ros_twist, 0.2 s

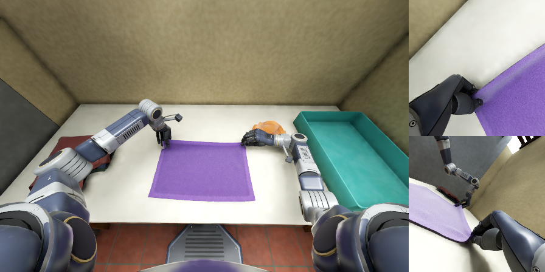R 521 -208 30, 15 70 -70, 15 68 71, 0, tips 14 44 125, 22 54 126, 3 52 126, -13 51 122, -28 52 110. L 515 192 29, -48 0 -88, -88 0 48, 0, tips 18 -46 124, 23 -57 127, 4 -49 125, -13 -51 122, -29 -53 110. Base. Head 0 52. Camera 109 0 620, 62 0 -79, 0 -100 0

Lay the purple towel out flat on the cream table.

right_twist: {linear: {x: 0.000, y: 0.000, z: 0.000}, angular: {x: 0.00, y: 0.00, z: 0.00}}
right_gripper: {position: 0.030}
right_thumb: {thumb_x: -0.008, thumb_y: -0.151, thumb_z: 0.030}
right_index: {index_x: 0.001, index_y: 0.095, index_z: 0.010}
right_middle: {middle_x: -0.001, middle_y: 0.080, middle_z: 0.011}
right_ring: {ring_x: 0.001, ring_y: 0.071, ring_z: 0.002}
right_little: {little_x: 0.004, little_y: 0.040, little_z: -0.002}
left_twist: {linear: {x: 0.000, y: 0.000, z: 0.000}, angular: {x: 0.00, y: 0.00, z: 0.00}}
left_gripper: {position: 0.027}
left_thumb: {thumb_x: -0.011, thumb_y: 0.148, thumb_z: 0.028}
left_index: {index_x: 0.003, index_y: -0.103, index_z: 0.013}
left_middle: {middle_x: 0.000, middle_y: -0.071, middle_z: 0.005}
left_ring: {ring_x: -0.003, ring_y: -0.061, ring_z: -0.003}
left_little: {little_x: 0.006, little_y: -0.051, little_z: -0.004}
cmd_vel: {linear: {x: 0.000, y: 0.000}, angular: {z: 0.00}}
head: {pan: 0.00, tilt: 0.00}
